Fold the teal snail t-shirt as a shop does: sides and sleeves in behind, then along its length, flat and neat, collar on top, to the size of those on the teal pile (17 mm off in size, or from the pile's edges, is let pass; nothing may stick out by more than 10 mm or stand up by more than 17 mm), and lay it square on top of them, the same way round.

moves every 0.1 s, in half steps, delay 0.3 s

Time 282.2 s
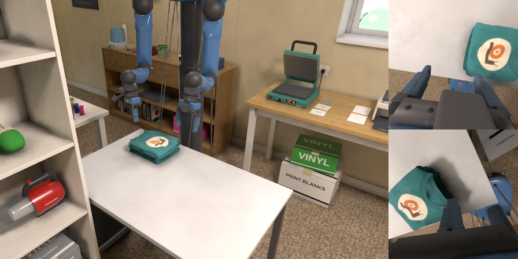C528 R428676602511598482449521584000e429632691 L494665562486597482420499560093e524632646

R524524520500512500500
R519526515500510500500 L500500500
R516528507500508500500
R516528501
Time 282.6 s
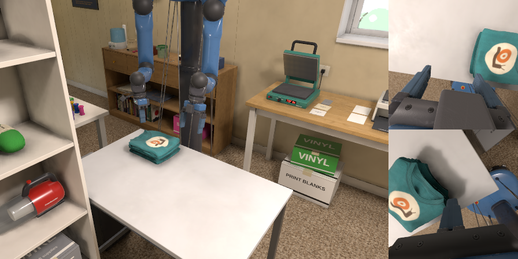C528 R435681609508598481460521589000e430633700 L499664557485597479420500560093e524632643

R518530497500504500500
R517530493
R515526491
R507514495
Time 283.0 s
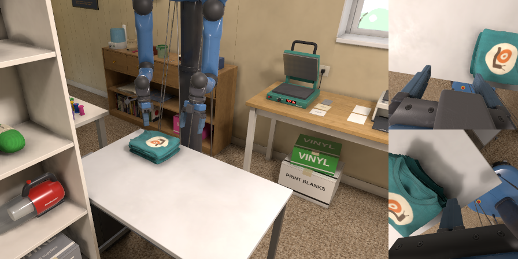C528 R439687611507598480465521591000e430633703 L499664557485597479420500560093e524632643

hold
R500500500
hold
hold
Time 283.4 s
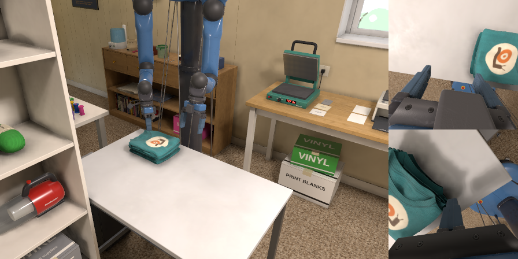C528 R442693610507598480467521592000e430633701 L499664557485597479420500560093e524632643

R502498498
R503498493
R502500491
R503500493
R503498493
R502498491
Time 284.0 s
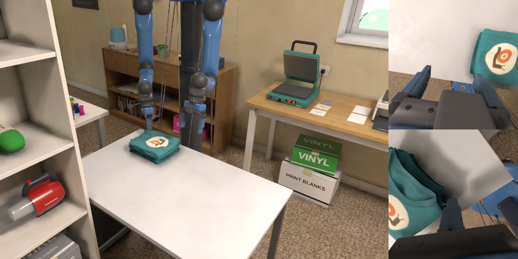C528 R442693609507598480466521592000e430633700 L499664557485597479420500560093e524632643

R502500491
R503500493
R503498493
R503498495
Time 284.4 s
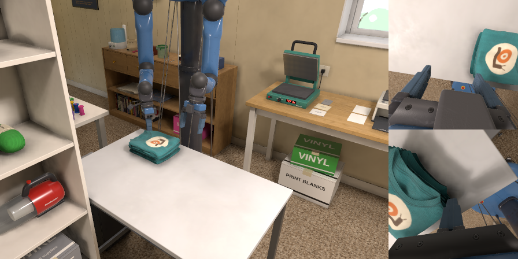C528 R443693607507598480466521592000e430633698 L499664557485597479420500560093e524632643

R502500498
R500500498
hold
hold
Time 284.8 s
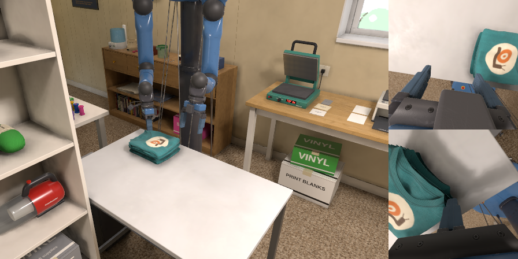C528 R444692606507598480466521592000e431633697 L499664557485597479420500560093e524632643

hold
R499500506
R496498511
R495498515
R493496518
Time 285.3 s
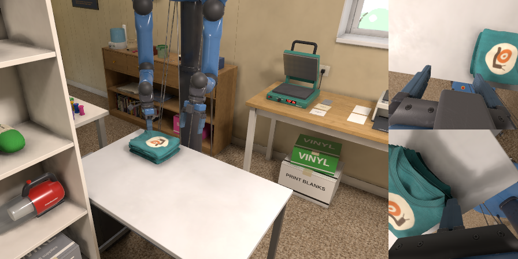C528 R444692606507598480466521592000e431633697 L499664557485597479420500560093e524632643

R493492518
R495490515
R498494509
hold
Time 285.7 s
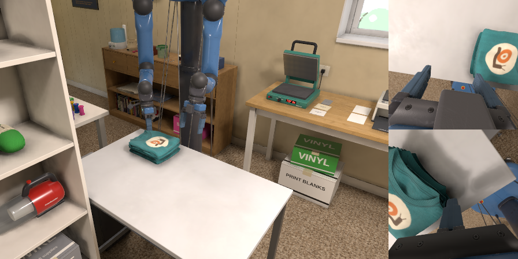C528 R443692609507598480466521592000e430633700 L499664557485597479420500560093e524632643

R500498500
hold
R500498502
R495488507498502500500
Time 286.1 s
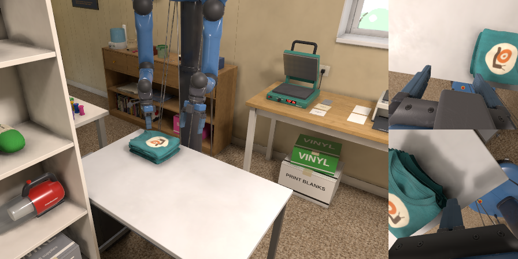C528 R442691611507598480466521592000e430633702 L499664557485597479420500560093e524632643

R490478510
R485472515496500501500
R483468515496500503515
R481466516496502503500
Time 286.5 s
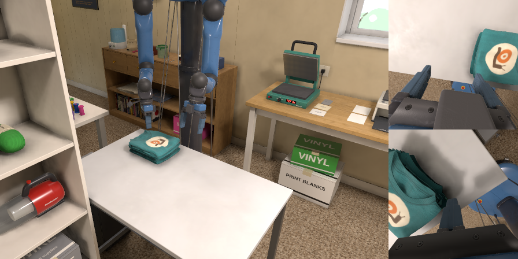C528 R441690611507598480467521592000e430633703 L499664557485597479420500560093e524632643

R481464516494502503540
R478462514494500501500
R474462513494500501540
R472464511494502503540
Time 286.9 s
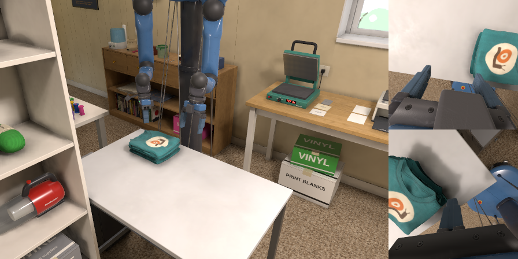C528 R438683615505597477467524592000e430633708 L499664557485597479420500560093e524632643

R469464508494502503540
R466464504494500501540
R466466502494500501535
R467470500494502501500
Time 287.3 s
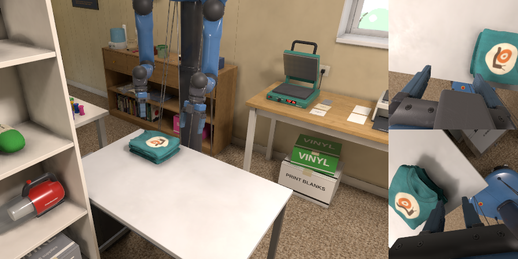C528 R432674618503596472468527591045e430632712 L499664557485597479420500560093e524632643

R467472498494502501500
R471476497494502501500
R475480497494500501500
R486488499
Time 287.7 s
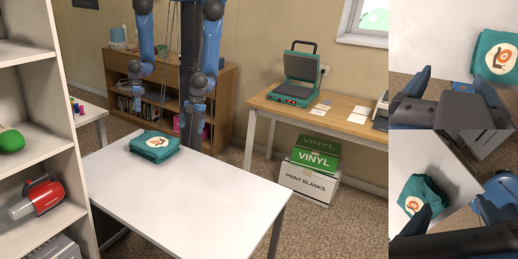C528 R425667618503595468468531589094e431632714 L499664557485597479420500560093e524632643

hold
hold
R500500500
hold
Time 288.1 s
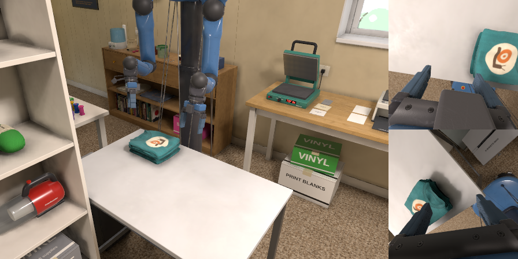C528 R419663618502593464468535588094e432632714 L499664557485597479420500560093e524632643

hold
hold
hold
hold
